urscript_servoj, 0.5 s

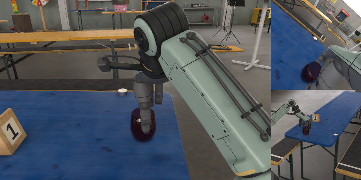R joints -39 11 117 -23 -97 30, 518 277 839, 0 0 -100, 100 0 0, 51, tips 20 8 148, 20 102 150, 8 52 90, -13 48 80. Torso joints 567. Camera 61 302 1116, 91 0 -41, -1 -100 -2
servoj([-0.6844, 0.1935, 2.0393, -0.3927, -1.6985, 0.5243])
rq_move(143)
set_thumb([0.020, 0.008, 0.148])
set_index([0.020, 0.102, 0.150])
set_middle([0.008, 0.052, 0.090])
set_ring([-0.013, 0.048, 0.080])
set_torso([0.567])

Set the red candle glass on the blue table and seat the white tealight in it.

servoj([-0.6842, 0.1787, 2.0244, -0.3919, -1.6667, 0.5377])
rq_move(158)
set_thumb([0.020, 0.014, 0.148])
set_index([0.020, 0.097, 0.150])
set_middle([0.008, 0.053, 0.090])
